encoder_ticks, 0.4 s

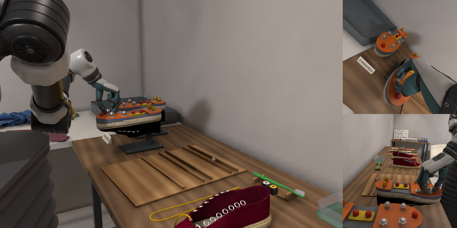R joints 46 -12 70 -41 -94 53, 617 -215 169, 0 1 -100, 56 -83 -1, 18, tips 14 30 124, 24 63 125, 6 63 124, -10 43 56, -22 42 51. Torso joints 340. Base. Camera -496 -360 418, 97 -9 -24, -10 -100 -1
2574,1909,2849,1581,982,2646,18,14,30,124,24,63,125,6,63,124,-10,43,56,-22,42,51,340,0,0,2048

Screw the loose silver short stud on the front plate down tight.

2512,2019,3048,2006,1032,2073,17,14,31,124,24,63,125,6,63,124,-10,43,56,-21,42,51,340,0,0,2048
